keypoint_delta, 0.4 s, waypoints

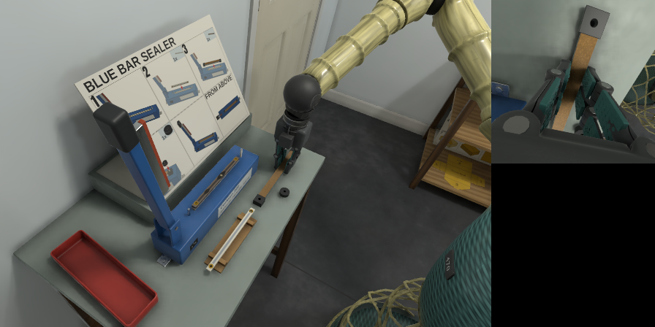R 164 635 624, 0 100 -1, 86 0 -51, 18. Camera 657, 6 72 69, 100 -8 0

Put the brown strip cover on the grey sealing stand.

R500501499515500489483500508
